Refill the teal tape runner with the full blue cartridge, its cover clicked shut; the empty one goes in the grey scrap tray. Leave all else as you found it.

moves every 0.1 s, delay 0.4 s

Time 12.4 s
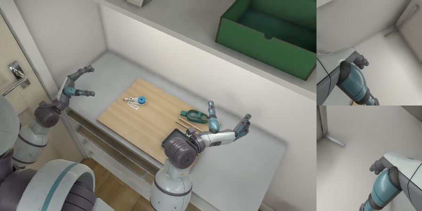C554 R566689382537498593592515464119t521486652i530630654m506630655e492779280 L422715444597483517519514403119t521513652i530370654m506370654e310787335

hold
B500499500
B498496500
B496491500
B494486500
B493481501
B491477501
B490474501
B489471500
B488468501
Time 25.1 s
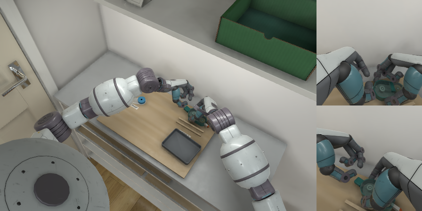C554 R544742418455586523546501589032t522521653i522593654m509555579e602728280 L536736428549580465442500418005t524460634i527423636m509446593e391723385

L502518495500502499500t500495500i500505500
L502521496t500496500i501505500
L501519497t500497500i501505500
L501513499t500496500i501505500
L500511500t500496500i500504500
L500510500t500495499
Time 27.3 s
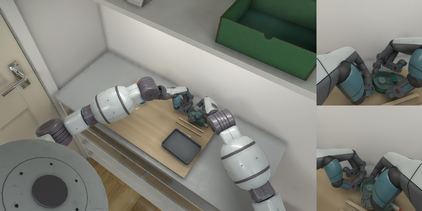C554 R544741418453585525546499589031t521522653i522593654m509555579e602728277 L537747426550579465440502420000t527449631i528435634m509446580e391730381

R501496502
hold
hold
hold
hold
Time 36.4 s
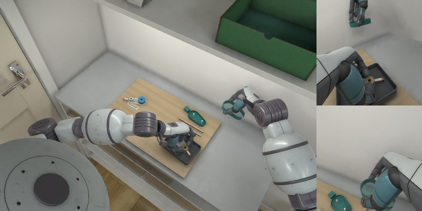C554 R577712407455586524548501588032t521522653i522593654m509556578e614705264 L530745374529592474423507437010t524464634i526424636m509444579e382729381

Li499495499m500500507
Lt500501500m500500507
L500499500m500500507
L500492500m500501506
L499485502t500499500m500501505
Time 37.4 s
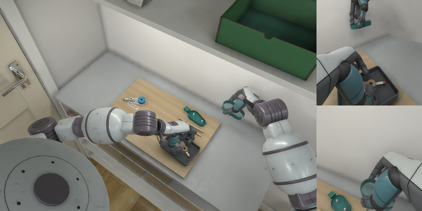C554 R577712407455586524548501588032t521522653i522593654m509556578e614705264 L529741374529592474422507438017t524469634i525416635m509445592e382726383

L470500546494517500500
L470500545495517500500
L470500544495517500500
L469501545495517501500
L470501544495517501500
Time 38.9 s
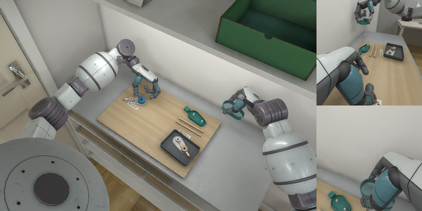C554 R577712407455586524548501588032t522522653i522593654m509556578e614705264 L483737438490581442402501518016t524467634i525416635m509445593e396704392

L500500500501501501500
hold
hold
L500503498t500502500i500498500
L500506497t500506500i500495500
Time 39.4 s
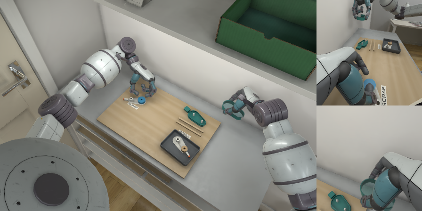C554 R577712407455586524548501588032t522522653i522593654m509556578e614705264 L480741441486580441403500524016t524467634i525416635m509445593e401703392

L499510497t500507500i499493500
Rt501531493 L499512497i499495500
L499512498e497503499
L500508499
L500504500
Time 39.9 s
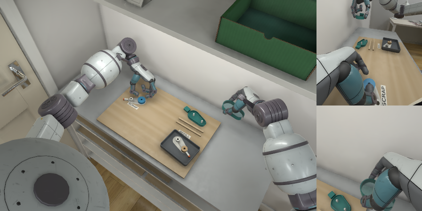C554 R577712407455586524548501588032t522522653i522593654m509556578e614705264 L480743440485580442403499524023t524472634i525412635m509445593e400705392

hold
hold
hold
Lt500496500i501504500
Lt500494500i501505500
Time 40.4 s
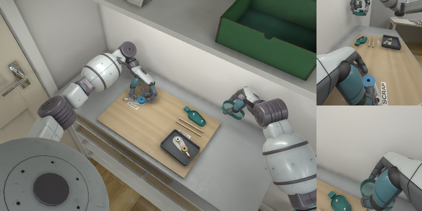C554 R577712407455586524548501588032t521522653i522593654m509556578e614705264 L480747440485580442403499524026t524474634i525409635m509445593e399706392

Li501505500
Li500505500
Li500505500
Lt500502499i500501499
Lt500500498i500502498m500500497
L500500500t501496498i501504498m500501496
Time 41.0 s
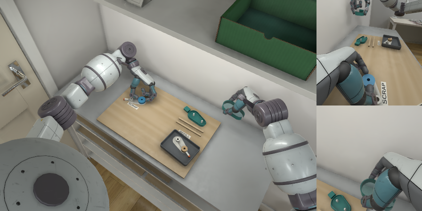C554 R577712407455586524548501588032t521522653i522593654m509556578e614705264 L480747440485580442403499524018t524469634i526415635m509445593e399706392

hold
Lt500494499i501506499m500500496
Lt500494498m500500496
Lt499496499i500505499m500500496
Lt499497499i500503499m500500496
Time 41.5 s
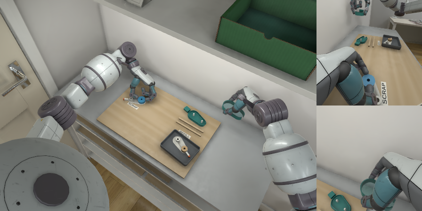C554 R577712407455586524548501588032t521522653i522593654m509556578e614705264 L480747440485580442403499524017t525469633i526416635m509446589e399706392

Lt500496498i501505498m500500496
Lt500494498i501507498m500500496
L500497500
L500493500t500493498i501508498m500499497
L500486500i501508497
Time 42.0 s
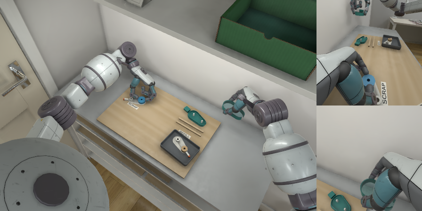C554 R577712407455586524548501588032t521522653i522593654m509556578e614705264 L480747440485580442403499524017t524469634i525416635m509446583e399706392

L501479499
L503478499500496500500
L507483498500490500500
L511491496499486500500t501492497
L514496495499483499500e473511496
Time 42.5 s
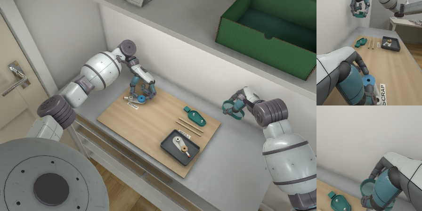C554 R577712407455586524548501588032t521522653i522593654m509556578e614705264 L480741440485580442403499524018t524469634i525417636m509445579e399704392

L515499495500481499500t501491497i502510496m500499500
L515500494500480499500t501489496i502511495
L515501493500480499500t501488495i502513494
L515501493500480499500t501486495i502514494
L516501494500481499500t501485494i503515493
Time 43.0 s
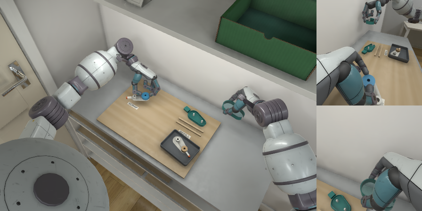C554 R577712407454586524548501588032t521522653i522593654m509556578e614705264 L487736438500580440400499499018t524469634i525417636m509445579e387707391

L516500493500481499500
L516500493500480499500
L516501493500480499500e479504494
R500500500 L516501493500480499500
L516500493500480500500
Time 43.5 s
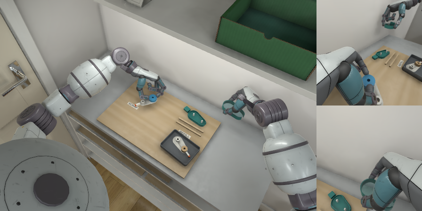C554 R577712407454586524548501588032t521522653i522593654m509556578e614705264 L496736435521580444406499465018t524469634i526417636m509444579e375714387

L517500492500481500500
L516500493500481499500
L516501493500480499500
L516501492501480500500
L517501492501481500500
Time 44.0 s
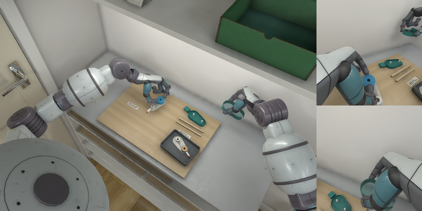C554 R577712407454586524548501588032t521522653i522593654m509556578e614705264 L507736431541580455427499432018t525469634i526417636m509444579e366715385

L517500492500481500500
L518501492500481500500
L518501492500481500500
L518501492500481500500
L518500492500480500500e525511500
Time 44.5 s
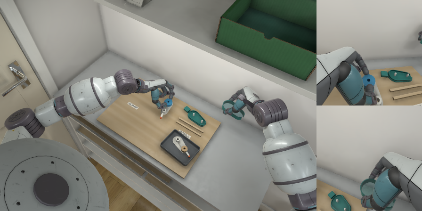C554 R577712407455586524548501588032t521522653i522593654m509556578e614705264 L515736428553580471452500412018t525469634i526417636m509444579e366717384

L518501492500480501500
L518500492501481501500
L518500492501481501500
L518501492500480501500
L519501492500480501500e541508499
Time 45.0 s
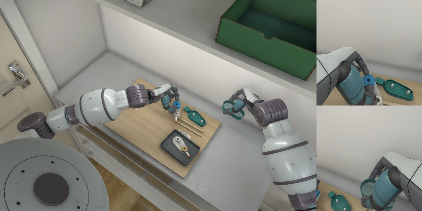C554 R577712407455586524548501588032t521522653i522593654m509556578e614705264 L524736425560579491486499401018t525469634i526417636m509444579e377723383

L519501492500481501500e543505499
L519501492500481501500e545504498
L519502491500480501500e547503496
Rt503530493 L519502492500481501500e547502494
L517504493500483501500e543501493
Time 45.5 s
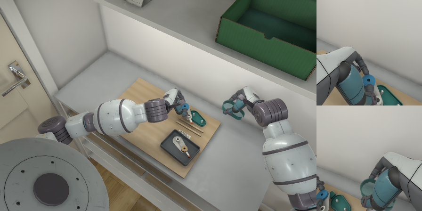C554 R577712407455586524548501588032t521522653i522593654m509556578e614705264 L534736422560579512520500402018t525469634i526417636m509444579e397728383

L513508494500487501500
L508512496500492501500
L504512499499496501500t501486495i502514494m500500499
L501506500500498501500t501491497i501510496
Lt501493497i501507497
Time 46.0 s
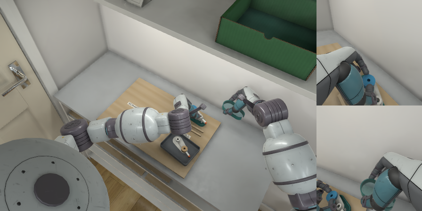C554 R577712407455586524548501588032t522522653i522593654m509556578e614705264 L542737419554579530549500413018t525469634i526417636m509444579e418730379

hold
hold
L500501500499500500500
L500502500498500500500
L500503499
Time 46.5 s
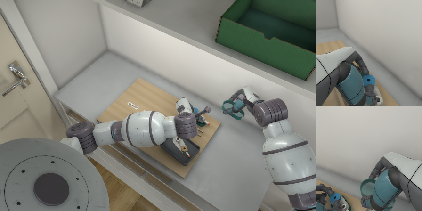C554 R577712407455586524548501588032t522522653i522593654m509556578e614705264 L543740418551579532553500415018t525469634i526417636m509444578e421731378

L500504499
L500505500
L500505500
L500506500
L500506500
L500506500
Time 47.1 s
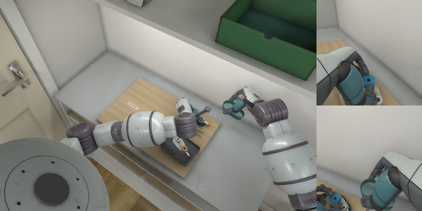C554 R577712407455586524548501588032t522522653i522593654m509556578e614705264 L543742418551580531553499415018t525469634i526417636m509444578e421732377

L500506500e498499501
Le498499501
L500501500
hold
hold
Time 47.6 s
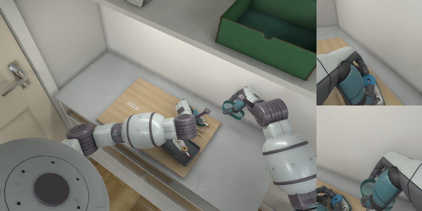C554 R577712407455586524548501588032t522522653i522593654m509556578e614705264 L543745418551580531553499415018t525469634i526417636m509444578e420733377

Lt500497499i500504499
Lt501500500i500501500
Lt500501500i500499500
hold
L500501500t500502500i500498500
Li500498500
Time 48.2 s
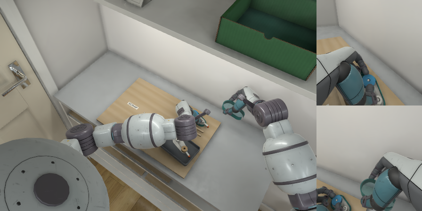C554 R577712407455586524548501588032t522522653i522593654m509556578e614705264 L543746418551580531553499415018t525469634i526417636m509444578e420733377

Lt500504500i500497500
Lt500502500i500497500
Li500497500
hold
R498501501 L500496500i499498500
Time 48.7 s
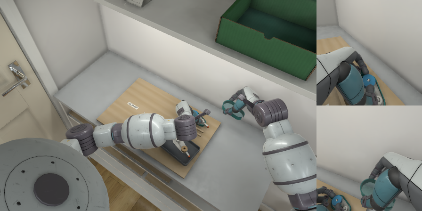C554 R577712407455586524548501588032t522522653i522593654m509556578e614705264 L543746418551580531553499415021t525471634i526415636m509444578e420733377

R493504502 L500489500
R486509503501500501500 L498482493500502500500m500501503
R478514505502500501500 L494477481500503500500t499499500i500501500m500502508e496494505
R470519508503499502500 L490478468500504500500t499499499m500502509e493496504
R462524510504499502500 L487483460500506500500m500501509e491501501
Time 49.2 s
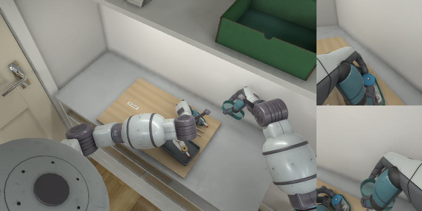C554 R576713407454586524548501588032t522522653i522593654m509556578e614706265 L543744418551580531553499415025t525473634i525411636m509444578e420733377

R458527511504499503500 L487489460499506501500m500500507e491504499
R456528512504499503500 L489492465499505501500e494504499
R461527510504499503500 L492494473500504500500e496503499
R471526508504500502500 L495497482m500499501e497502499
R482522505503500502500 L497498490499501500500
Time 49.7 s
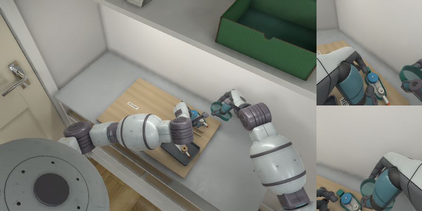C554 R562722411452583527547498588032t522522653i522593654m509556578e610715269 L539735404554580527546499411022t524472633i525412636m509446589e416732378

R492518502 L499499496
R498512500501500501500
hold
hold
hold
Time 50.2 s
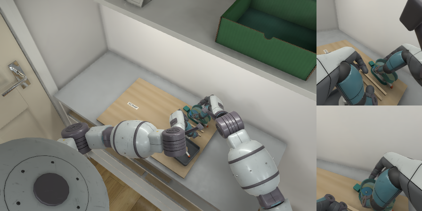C554 R546735416448579532546495589032t522522653i522593654m509556578e604726271 L536732393555580524542498409023t524472633i525412636m509445592e415733378

hold
R500502500
R499503502
R498504503499500501500
R498504502
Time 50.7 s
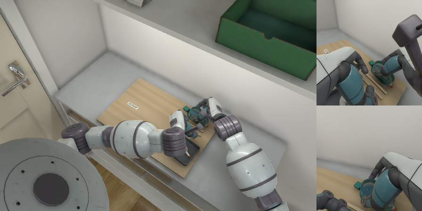C554 R546737416448579532546494589032t522522653i522593654m509556578e604727271 L536732393555580524542498409023t524472633i525412636m509445593e415733378

R499505501
R499504501
R498503503
R497502504499500499500
R497502504498500498500
